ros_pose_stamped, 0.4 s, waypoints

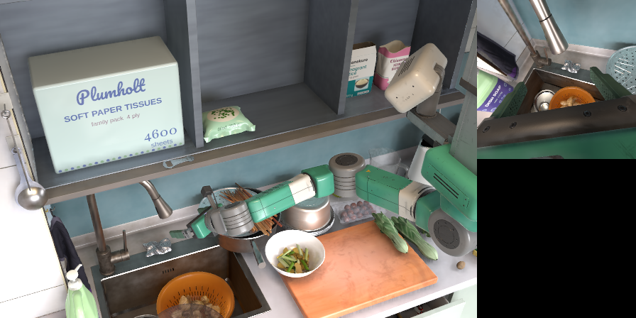R 471 534 302, 72 41 -56, 50 -87 0, 110. Camera -636 808 1387, 74 -29 -60, -37 -93 -1
pose: {position: {x: 0.4711, y: 0.5341, z: 0.3017}, orientation: {x: -0.853, y: -0.228, z: -0.453, w: 0.120}}
gripper: {position: 0.1100}

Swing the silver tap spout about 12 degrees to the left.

pose: {position: {x: 0.5348, y: 0.5661, z: 0.2809}, orientation: {x: -0.853, y: -0.227, z: -0.453, w: 0.120}}
